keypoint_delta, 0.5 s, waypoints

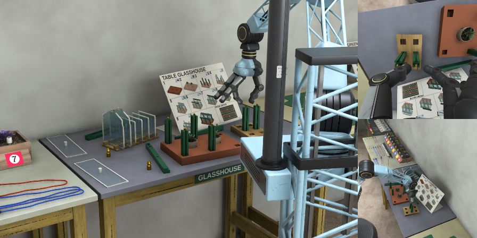R 277 626 2214, -4 100 -1, -93 -4 -36, 29, tips 0 -27 176, 30 124 157, 0 25 178, -30 123 159. Base. Camera 792, 0 31 95, 100 1 0

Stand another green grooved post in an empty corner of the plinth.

R499534500505501502497501498t500500500i500500500m500499500r500503497 B500500500
